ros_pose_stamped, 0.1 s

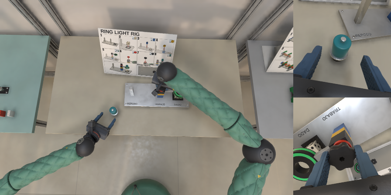R 892 -49 171, 0 0 -100, 31 95 0, 43. L 725 244 97, 76 -34 -55, -40 -92 1, 70. Base. Camera 587 29 1106, 25 0 -97, 4 -100 1
right_pose: {position: {x: 0.8921, y: -0.0494, z: 0.1709}, orientation: {x: 0.156, y: 0.988, z: 0.001, w: 0.002}}
right_gripper: {position: 0.0425}
left_pose: {position: {x: 0.7247, y: 0.2440, z: 0.0967}, orientation: {x: 0.863, y: -0.179, z: 0.462, w: 0.100}}
left_gripper: {position: 0.0696}
base: {forward: 0.0000, left: 0.0000, turn_left: 0.000}

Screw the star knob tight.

right_pose: {position: {x: 0.8913, y: -0.0494, z: 0.1714}, orientation: {x: 0.395, y: 0.919, z: 0.000, w: 0.002}}
right_gripper: {position: 0.0329}
left_pose: {position: {x: 0.7245, y: 0.2443, z: 0.0969}, orientation: {x: 0.863, y: -0.179, z: 0.462, w: 0.100}}
